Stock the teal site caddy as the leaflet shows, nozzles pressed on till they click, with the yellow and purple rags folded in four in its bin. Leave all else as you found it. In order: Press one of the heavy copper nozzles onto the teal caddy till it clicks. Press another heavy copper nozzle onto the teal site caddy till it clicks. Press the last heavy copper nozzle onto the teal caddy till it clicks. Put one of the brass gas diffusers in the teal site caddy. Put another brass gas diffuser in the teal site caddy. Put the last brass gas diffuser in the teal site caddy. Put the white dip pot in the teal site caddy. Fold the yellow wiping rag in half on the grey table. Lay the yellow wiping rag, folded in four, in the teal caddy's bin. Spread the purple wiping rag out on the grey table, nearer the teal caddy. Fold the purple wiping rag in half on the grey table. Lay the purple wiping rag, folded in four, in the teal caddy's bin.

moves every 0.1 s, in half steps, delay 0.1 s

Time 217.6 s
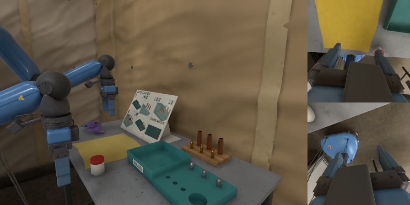C510 R441570358500600500551500414094e364533354 L449552451500600500551500414094e373517449

hold
B501499500
B505496502
B511492503
B517489505
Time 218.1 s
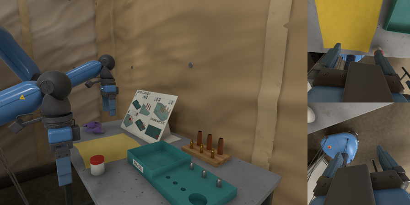C510 R443570358500600500552500415094e367533354 L451551451500600500552500414094e375517448

B521486506
B525482507
B529480508
B533478510
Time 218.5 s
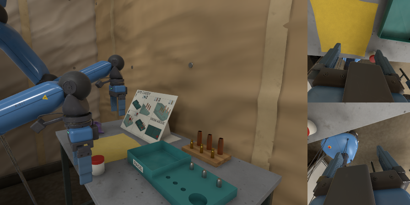C510 R458570360500600500554500416094e381533354 L463552453500600500554500416094e387517449

B535476510
B536475511
B537475511
B537475511
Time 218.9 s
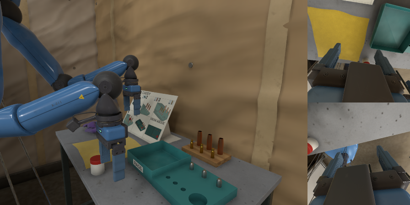C510 R478570363500600500556500417094e402533354 L481552457500600500556500417094e405517450

B536475510
B534476510
B533478510
B530480509
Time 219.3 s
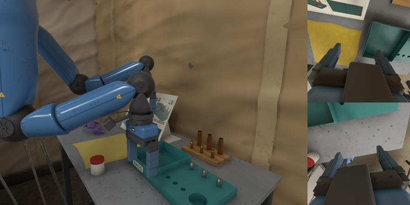C510 R498570367500600500559500419094e422533356 L497552460500600500559500419094e421517451

B525482507
B521485506
B517489505
B511493503
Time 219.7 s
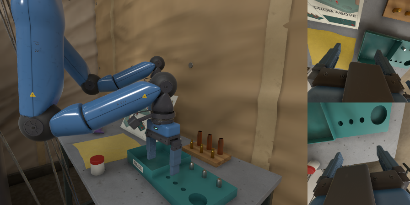C510 R511571369500600500561500420094e434533357 L508552463500600500561500420094e432517452

B505496502
hold
hold
hold
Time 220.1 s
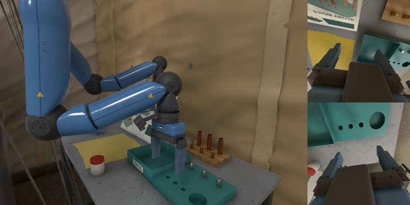C510 R512570370500600500561500421094e436533357 L509552463500600500561500421094e434517452

hold
hold
R520502520502500499460 L482504509501500494500
R540502538503502495460 L456506519503500488500
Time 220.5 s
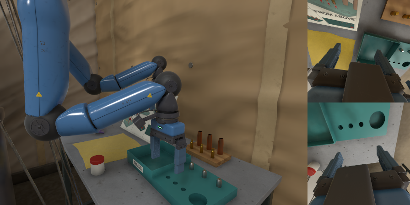C510 R514571371500600501561500421094e438534357 L508552464502600500561499421094e431519452

R555502554505504491460 L433510527503500488500
R565504566507504489500 L419512533503500488500
R571504571507502489460 L415514534504500492500
R573504570507502489500 L415514534503500495500
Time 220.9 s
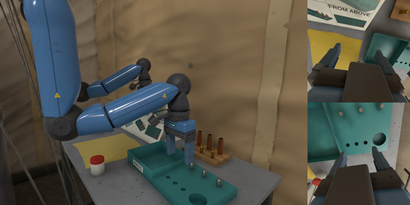C510 R527572385507600505559499419056e450534360 L491555471511599503560495421094e413528452

R574504569509504488500 L416514535
R575504570509504488500 L413514535503500500500
R574504572509504488500 L412514533
R573504570509504488500 L412514533502498503500
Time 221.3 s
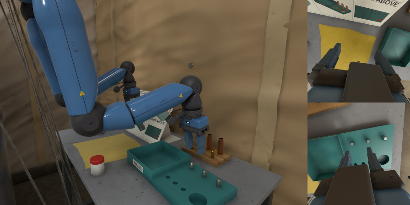C510 R544573400516598510556499417044e463533365 L472558479513599504560496420094e396533450

R573504570509502488500 L410514535
R574504572509502488500 L412514533501500504500
R573504570509504488500 L416514533502500506500
R573502570507504489500 L421512532502500506500
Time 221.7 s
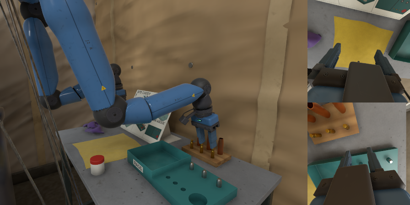C510 R560574416524596515554500416044e475529373 L452561486510599505561498421094e383534445

R575502570507504489500 L436510525499500506500
R575504570509504488500 L452508517499500506500
R573504567509504488500 L475504510
R568502564507502489500
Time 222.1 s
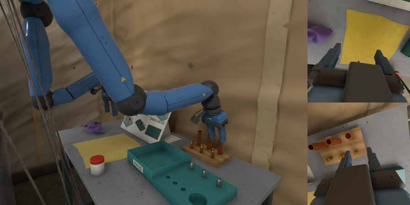C510 R577575432531593519552500414044e488521382 L441562490507600505561500421094e379534442

R554502549505502491500
R537500534504502492500
R519498518
R507498505502500499500
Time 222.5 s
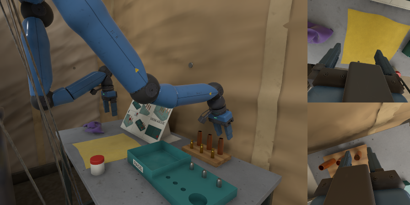C510 R585576440536591521551500414044e495515387 L442562490507600505561500421094e379534442

hold
hold
R492520503500498500500
R488538507
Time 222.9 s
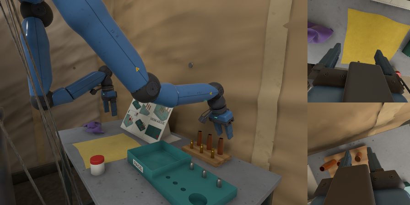C510 R585577440536591522551500414044e495515387 L441562490507600505561500421094e379534442

R489550506500498500500
R497552502
R500550500
R499540498
